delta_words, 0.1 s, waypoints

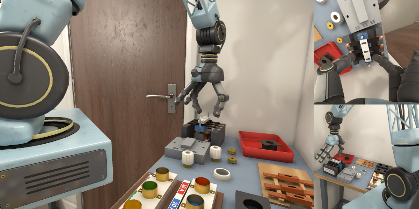R 189 130 661, -2 100 1, -66 -2 75, 52, tips 0 -48 176, 30 125 157, 0 27 178, -30 121 160. Camera 264, 0 17 99, 100 0 0

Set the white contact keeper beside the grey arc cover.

R right 3 down 7 away 6 ccw 15 close 16t500515500i500500500m500497500r500504497
